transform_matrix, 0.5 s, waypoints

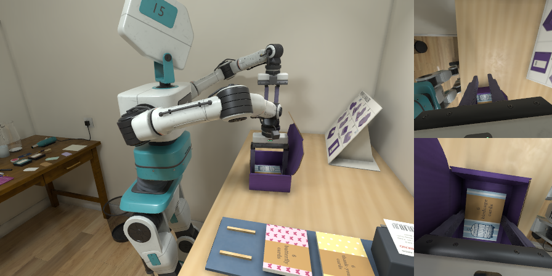R 470 -6 19, 0 0 -100, -100 3 0, 107. L 491 245 221, -1 0 -100, 100 0 -1, 29. Base. Camera 383 -880 498, -17 92 -35, 99 16 -4
right matrix: -0.032 -1.000 -0.001 0.470 -1.000 0.032 -0.002 -0.006 0.002 0.001 -1.000 0.019; gripper: 0.107
left matrix: 0.000 1.000 -0.006 0.491 1.000 0.000 -0.003 0.245 -0.003 -0.006 -1.000 0.221; gripper: 0.029
base: 0.000 0.000 0.000

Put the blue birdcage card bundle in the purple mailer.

right matrix: -0.030 -1.000 0.002 0.467 -1.000 0.030 0.001 -0.024 -0.001 -0.002 -1.000 0.093; gripper: 0.108
left matrix: 0.000 1.000 -0.006 0.490 1.000 0.000 -0.003 0.245 -0.003 -0.006 -1.000 0.221
